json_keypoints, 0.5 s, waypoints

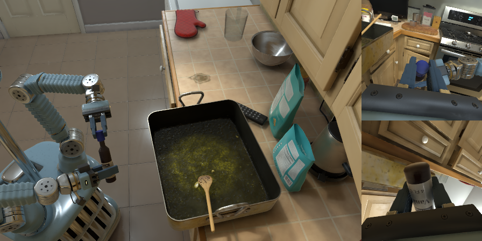R 446 56 924, 54 82 -19, -76 37 -54, 40. L 387 104 1041, 64 -76 -12, -77 -64 0, 25. Camera 902 -344 1820, -27 60 -75, 91 42 0
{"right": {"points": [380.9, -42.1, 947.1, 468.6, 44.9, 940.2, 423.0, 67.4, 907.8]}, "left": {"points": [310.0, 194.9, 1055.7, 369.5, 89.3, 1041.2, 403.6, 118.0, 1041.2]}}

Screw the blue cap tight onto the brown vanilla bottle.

{"right": {"points": [380.8, -42.2, 947.4, 465.0, 46.6, 937.9, 426.4, 65.6, 910.6]}, "left": {"points": [314.9, 189.6, 1044.6, 383.8, 91.9, 1030.0, 399.1, 104.8, 1030.1]}}
